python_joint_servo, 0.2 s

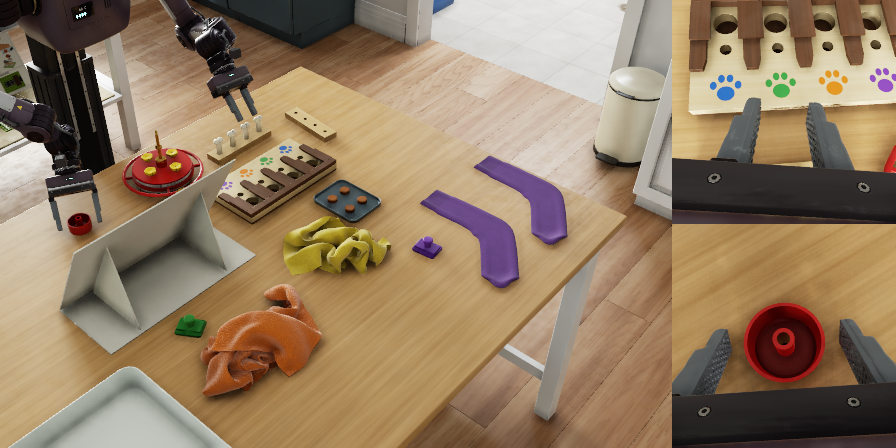R joints 84 71 -126 117 -26 -57 -38, 462 -361 824, 58 -33 -75, -49 -87 1, 85. L joints 8 21 -15 117 -39 -68 -124, 555 137 937, 70 -12 -71, -17 -99 0, 36. Torso joints 741. Base. Camera 1961 -1112 2112, -50 58 -64, 76 65 0
right.servo_j([1.463, 1.239, -2.202, 2.039, -0.460, -0.994, -0.661])
right.gripper.move(0.085)
left.servo_j([0.136, 0.372, -0.255, 2.041, -0.684, -1.188, -2.170])
left.gripper.move(0.036)
torso.move(0.741)
base.move(0.000, 0.000, 0.000)

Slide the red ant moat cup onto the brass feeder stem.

right.servo_j([1.463, 1.238, -2.200, 2.038, -0.465, -0.992, -0.658])
right.gripper.move(0.045)
